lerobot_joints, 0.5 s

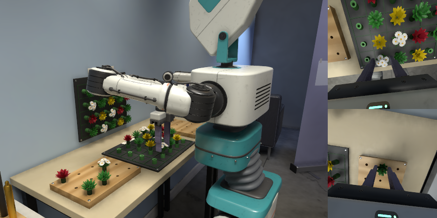R joints 83 43 -81 72 84 -92 22, 563 -317 56, 0 0 -100, 10 -99 0, 38. L joints 101 24 -102 123 94 -78 103, 316 56 61, 0 0 -100, 10 -100 0, 55. Torso joints 364. Base. Camera -281 837 489, 58 -77 -25, -80 -60 0
{"right_j1.pos": 83.4, "right_j2.pos": 43.4, "right_j3.pos": -81.2, "right_j4.pos": 71.6, "right_j5.pos": 84.1, "right_j6.pos": -92.2, "right_j7.pos": 22.0, "right_grip.pos": 30, "left_j1.pos": 100.7, "left_j2.pos": 24.2, "left_j3.pos": -102.0, "left_j4.pos": 123.4, "left_j5.pos": 94.1, "left_j6.pos": -78.4, "left_j7.pos": 103.4, "left_grip.pos": 43, "t1.pos": 364.0, "forward.pos": 0.0, "left.pos": 0.0, "turn_left.pos": 0.0}

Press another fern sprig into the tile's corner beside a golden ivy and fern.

{"right_j1.pos": 86.2, "right_j2.pos": 43.4, "right_j3.pos": -80.0, "right_j4.pos": 71.9, "right_j5.pos": 85.0, "right_j6.pos": -95.9, "right_j7.pos": 22.2, "right_grip.pos": 27, "left_j1.pos": 104.5, "left_j2.pos": 26.3, "left_j3.pos": -99.4, "left_j4.pos": 124.2, "left_j5.pos": 99.3, "left_j6.pos": -80.5, "left_j7.pos": 101.6, "left_grip.pos": 41, "t1.pos": 364.0, "forward.pos": 0.0, "left.pos": 0.0, "turn_left.pos": 0.0}
